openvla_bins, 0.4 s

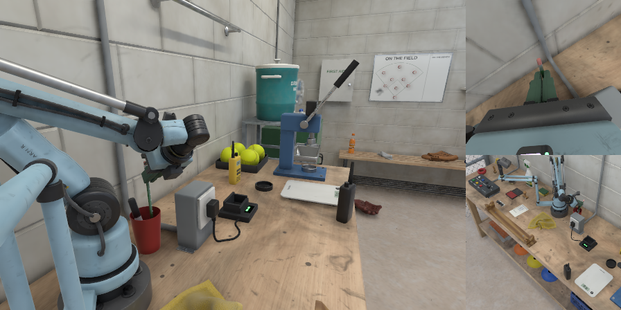R -207 52 633, -63 47 62, 68 -6 73, 6. Camera 412, 0 -96 -28

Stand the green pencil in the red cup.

128 159 137 128 128 128 0
